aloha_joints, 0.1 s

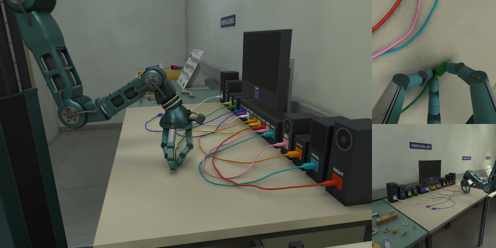R joints -9 9 110 0 -85 148, 471 8 869, 2 -35 -94, -83 -53 18, 20, tips 0 -12 153, 29 17 156, -8 5 153. Torso joints 698. Base. Camera 694 -684 1210, -25 92 -30, 97 25 -3
[-0.151, 0.150, 1.924, -0.006, -1.489, 2.584, 0.13, 0.000, -0.012, 0.153, 0.029, 0.017, 0.156, -0.008, 0.005, 0.153, 0.698, 0.000, 0.000, 0.000]

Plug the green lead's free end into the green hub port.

[-0.213, 0.162, 1.886, -0.107, -1.502, 2.570, 0.13, 0.000, -0.013, 0.153, 0.028, 0.016, 0.156, -0.007, 0.005, 0.153, 0.698, 0.000, 0.000, 0.000]
